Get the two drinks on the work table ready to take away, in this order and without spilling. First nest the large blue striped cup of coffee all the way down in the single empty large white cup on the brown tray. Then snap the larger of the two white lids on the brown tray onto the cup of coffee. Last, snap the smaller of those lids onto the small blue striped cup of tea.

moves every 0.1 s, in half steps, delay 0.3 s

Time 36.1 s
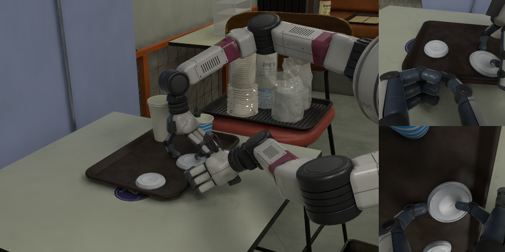C524 R494666573515599492586483452050t500464629i523602629m500532631r477602629e553583610 L498660532425553540547500588000t500499645i523489608m500489608r477489608e560614433

R496504491
Rt500504500
Rt500505500
Lt500507504
Rt500505499
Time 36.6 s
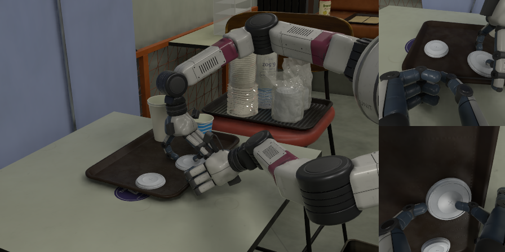C524 R493666570515599492586483452050t500464630i523602629m500532631r477602629e551582609 L498660532425553540547500588000t500500644i523489608m500489608r477489608e560614433

R501500497498500496500t500505499
R502488495496500495500t500506499
R502476495494500492500
R503472497494500490500t500506499
R503472497495498489500
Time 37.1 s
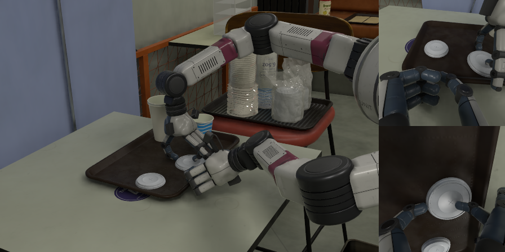C524 R493666570515598492586483452050t500464630i523602629m500532631r477602629e551582609 L498660532425553540547500588000t500500645i523489608m500489608r477489608e560614433

R505472496495498489500t500507499 Lt500508505
R507472495493500488500t500507500
R508474494492500486500
R510476494492500486500
R508474492492500486500t500500499
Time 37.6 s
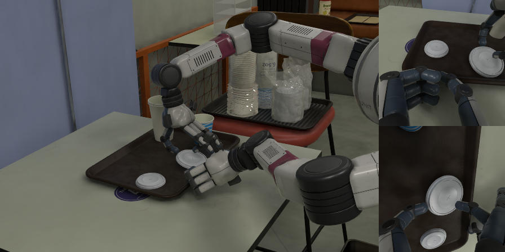C524 R494658569522597488585474453049t500465630i523602629m500532631r477602629e550581608 L498660532425553540547500588000t500500645i523489608m500489608r477489608e560614433

R508476494491500482500t500497499 L496512502
R508478494489500479500t500496499
R507480495486500477500 Lt500509503
R507482495486500476500
R506484498488500477500
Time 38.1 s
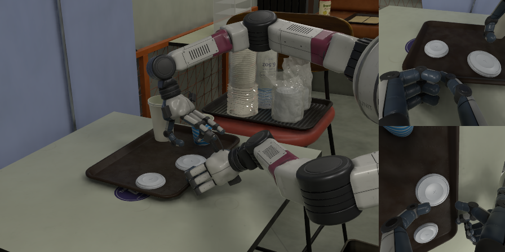C524 R497651567534592481580461455045t500469630i523602629m500532631r477602629e549579606 L498660532425553540547500588000t500499646i523489608m500489608r477489608e560614433

R504490498491500482500
R501494497494500490500
hold
R498502501
hold
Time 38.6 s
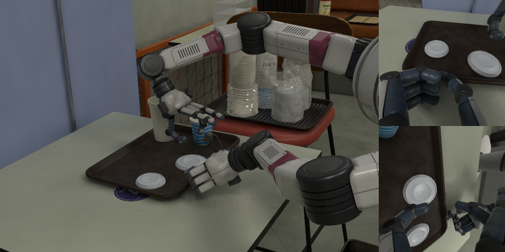C524 R499646566551581472571442460048t500467629i523602629m500532631r477602629e544580602 L498660532425553540547500588000t500500645i523489608m500489608r477489608e560614433

hold
hold
hold
R499504503
hold
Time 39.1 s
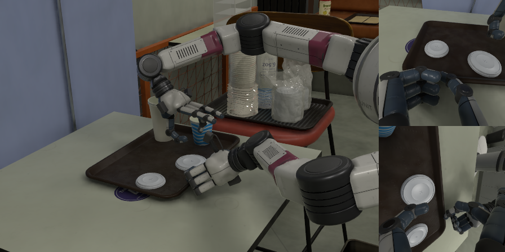C524 R499645566552580471570440461048t500467629i523602629m500532631r477602629e544581601 L498660532425553540547500588000t500500645i523489608m500489608r477489608e560614433

hold
hold
R493504503505500507500
R488508507509498516500 Lt500507504
R481518512515498526500
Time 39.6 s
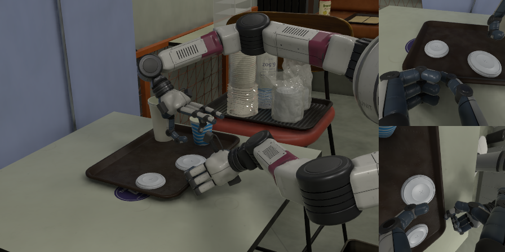C524 R499646566552580471570440461048t500467629i523602629m500532631r477602629e544581601 L498660532425553540547500588000t500500645i523489608m500489608r477489608e560614433

R474528515519500535500
R473544518522500538500
R475554517522500537500
R482550514517500530500
R487536510511500521500
